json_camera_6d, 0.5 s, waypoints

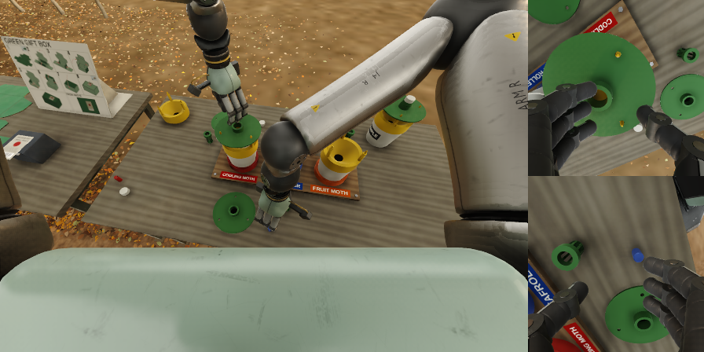R 32 109 544, 0 50 87, -51 75 -43, 57, tips 0 -38 145, 23 36 147, 0 36 147, -23 36 147. L -106 -198 549, 2 51 86, -67 -63 39, 46, tips 0 31 145, 23 -28 146, 0 -33 147, -23 -27 146. Base. Head 0 60. Camera 627, 0 -50 -87
{"right": {"position": [0.032, 0.109, 0.544], "rotation": [0.863, 0.439, -0.252, -0.506, 0.749, -0.428], "gripper": 0.057, "thumb": [0.000, -0.038, 0.145], "index": [0.023, 0.036, 0.147], "middle": [0.000, 0.036, 0.147], "ring": [-0.023, 0.036, 0.147]}, "left": {"position": [-0.106, -0.198, 0.549], "rotation": [-0.744, 0.584, -0.324, -0.668, -0.634, 0.389], "gripper": 0.046, "thumb": [0.000, 0.031, 0.145], "index": [0.023, -0.028, 0.146], "middle": [0.000, -0.033, 0.147], "ring": [-0.023, -0.027, 0.146]}, "base": [0.000, 0.000, 0.000], "head": [-0.001, 1.048]}

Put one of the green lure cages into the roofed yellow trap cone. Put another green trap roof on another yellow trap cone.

{"right": {"position": [-0.063, 0.094, 0.561], "rotation": [0.862, 0.442, -0.247, -0.506, 0.752, -0.422], "gripper": 0.057, "thumb": [0.000, -0.037, 0.145], "index": [0.023, 0.037, 0.147], "middle": [0.000, 0.037, 0.147], "ring": [-0.023, 0.037, 0.147]}, "left": {"position": [-0.202, -0.246, 0.599], "rotation": [-0.743, 0.585, -0.326, -0.669, -0.628, 0.398], "gripper": 0.053, "thumb": [0.000, 0.035, 0.145], "index": [0.023, -0.034, 0.147], "middle": [0.000, -0.035, 0.147], "ring": [-0.023, -0.034, 0.147]}, "base": [0.000, -0.001, 0.001], "head": [-0.001, 1.048]}
